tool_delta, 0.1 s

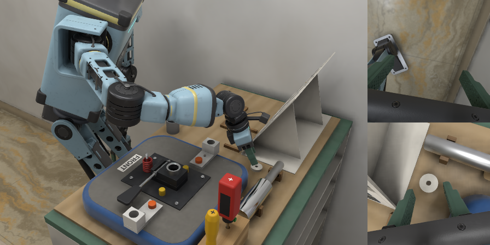R 219 743 965, 42 91 -1, -3 0 -100, 48. L -350 1308 1697, -4 100 9, 56 -6 83, 110. Base. Camera 1648, 0 54 84, 100 0 0

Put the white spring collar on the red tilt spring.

R498500506499501500500 L500500500 B500500500
